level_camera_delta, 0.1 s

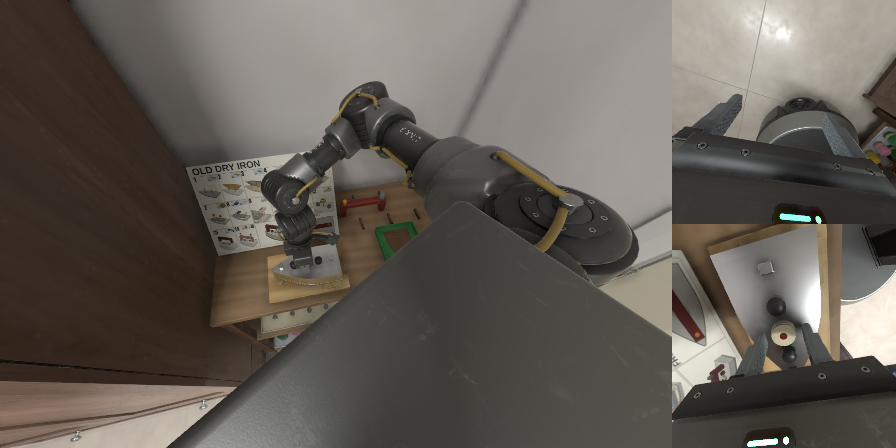R -92 643 315, 0 100 0, 20 0 -98, 49. L -277 1038 -446, 0 100 0, -32 0 95, 110. Base. Head -40 55. Camera 1525, 0 82 57, 100 0 0

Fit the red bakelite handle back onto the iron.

R510468509500500500507 L500500500 B500500500
